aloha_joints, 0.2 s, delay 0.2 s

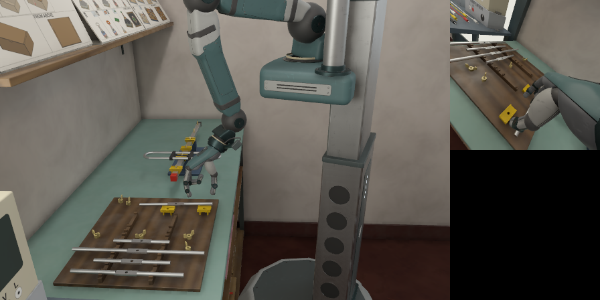R joints -52 69 131 -59 21, 272 309 77, -12 19 -97, 82 57 1, 35, tips 15 12 124, 15 81 126, 7 43 74. Torso joints 792. Base. Camera -258 1147 623, 43 -82 -39, -89 -46 -3
[-0.900, 1.203, 2.280, -1.028, 0.363, 0.37, 0.015, 0.012, 0.124, 0.015, 0.081, 0.126, 0.007, 0.043, 0.074, 0.792, 0.000, 0.000, 0.000]

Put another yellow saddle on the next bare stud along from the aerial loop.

[-0.910, 1.218, 2.283, -1.047, 0.361, 0.37, 0.015, 0.011, 0.124, 0.015, 0.081, 0.126, 0.007, 0.044, 0.074, 0.792, 0.000, 0.000, 0.000]
